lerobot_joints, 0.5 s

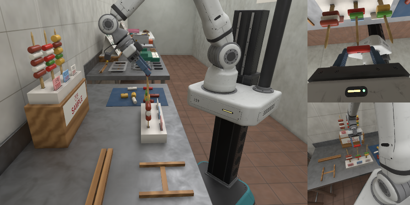R joints 30 24 110 7 86 7, 376 -154 248, -49 42 -76, -64 -77 0, 61. Torso joints 532. Base. Camera 908 454 451, -63 -67 -39, -73 68 1
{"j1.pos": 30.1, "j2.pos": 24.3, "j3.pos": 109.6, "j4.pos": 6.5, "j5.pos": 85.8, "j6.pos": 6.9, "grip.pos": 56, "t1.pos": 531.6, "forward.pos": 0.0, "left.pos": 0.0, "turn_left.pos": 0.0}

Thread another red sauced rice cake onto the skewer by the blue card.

{"j1.pos": 30.1, "j2.pos": 30.7, "j3.pos": 111.9, "j4.pos": 6.6, "j5.pos": 77.2, "j6.pos": 5.9, "grip.pos": 50, "t1.pos": 531.7, "forward.pos": -0.1, "left.pos": 0.0, "turn_left.pos": 0.0}
